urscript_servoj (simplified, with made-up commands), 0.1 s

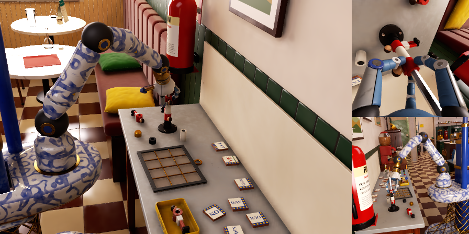R joints 28 25 41 107 9 29 -48, 580 132 149, 36 39 -85, 58 62 53, 28, tips 0 -20 143, 15 9 144, -24 17 147. Torso joints 422. Base. Camera -140 -1165 841, 45 76 -46, 87 -49 4
servoj([0.4925, 0.4344, 0.7114, 1.8601, 0.1621, 0.5115, -0.8358])
rq_move(205)
set_thumb([0.000, -0.020, 0.143])
set_index([0.015, 0.009, 0.144])
set_middle([-0.024, 0.017, 0.147])
set_torso([0.422])
set_base([0.000, 0.000, 0.0000])

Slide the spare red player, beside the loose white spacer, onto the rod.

servoj([0.4907, 0.4406, 0.7101, 1.8535, 0.1593, 0.5130, -0.8371])
rq_move(199)
set_thumb([0.000, -0.023, 0.144])
set_index([0.018, 0.010, 0.144])
set_middle([-0.025, 0.016, 0.147])
set_base([0.000, 0.000, 0.0001])
